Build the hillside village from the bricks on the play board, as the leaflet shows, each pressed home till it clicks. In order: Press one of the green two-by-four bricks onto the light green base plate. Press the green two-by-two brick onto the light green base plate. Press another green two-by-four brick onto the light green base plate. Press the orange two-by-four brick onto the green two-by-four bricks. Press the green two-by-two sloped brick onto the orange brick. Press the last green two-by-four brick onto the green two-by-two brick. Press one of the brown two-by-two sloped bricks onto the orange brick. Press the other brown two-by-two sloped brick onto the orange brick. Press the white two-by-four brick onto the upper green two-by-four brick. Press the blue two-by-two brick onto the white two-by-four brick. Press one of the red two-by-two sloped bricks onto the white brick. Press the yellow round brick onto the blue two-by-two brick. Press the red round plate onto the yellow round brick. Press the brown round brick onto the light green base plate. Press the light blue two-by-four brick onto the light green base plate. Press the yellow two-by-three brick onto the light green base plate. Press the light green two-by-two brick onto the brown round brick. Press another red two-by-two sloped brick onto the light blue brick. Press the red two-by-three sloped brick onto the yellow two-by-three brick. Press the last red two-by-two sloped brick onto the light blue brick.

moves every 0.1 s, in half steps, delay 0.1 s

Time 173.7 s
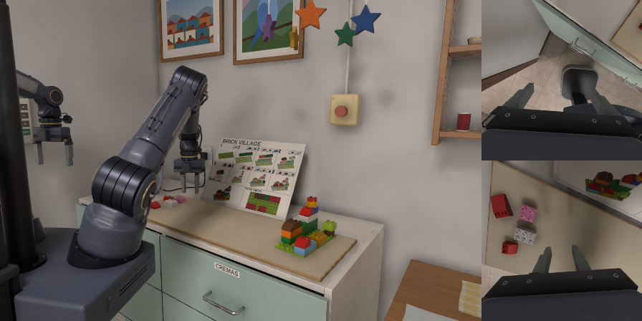C510 R450581544500600500599500484041e465484474 L340549516500600500598500479110e311463448

R410514591502486500500
R418516582502486500500
R427516573502486500500
R442518558502490500500
R461516539502494500500
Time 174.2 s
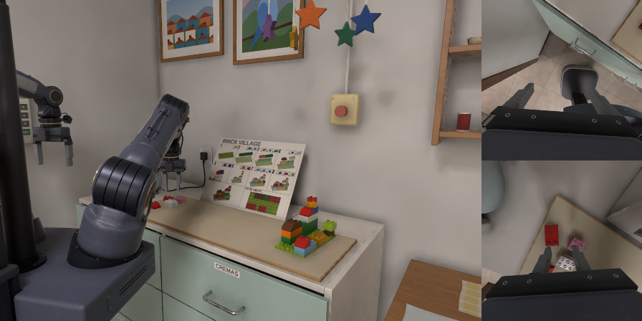C510 R428586567500600500600500498041e448503493 L340549516500600500598500479110e311463448

R483508517
R496502504
hold
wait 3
R504498496
hold
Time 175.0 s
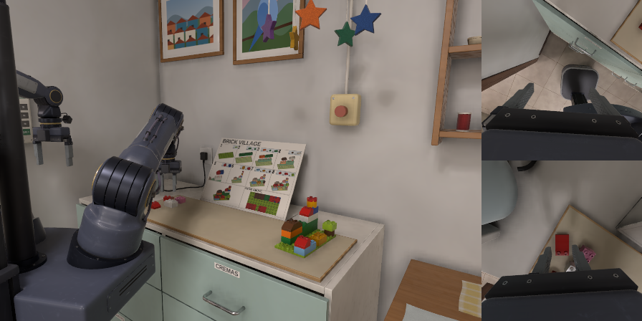C510 R424588571500600500600500499041e443510497 L340549516500600500598500479110e311463448

R504498498
hold
hold
hold
R500510496500508500500
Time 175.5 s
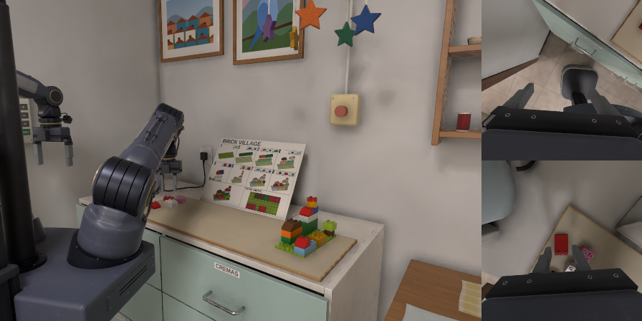C510 R425588571500600500600500499041e443510497 L340549516500600500598500479110e311463448

R500522494500516500500
R500530494
R500530498500504500500
R500524498
R500514498
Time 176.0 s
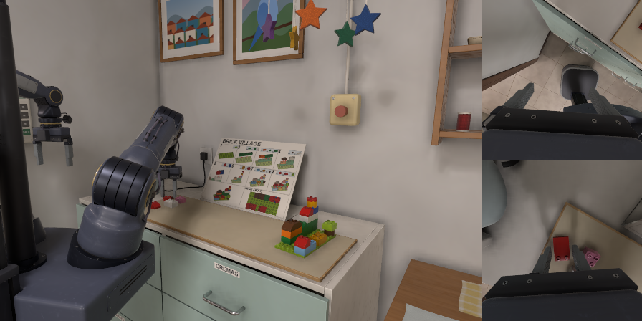C510 R425594571500600500600500492041e443512498 L340549516500600500598500479110e311463448

hold
R502500498
hold
hold
R500498498500500500460
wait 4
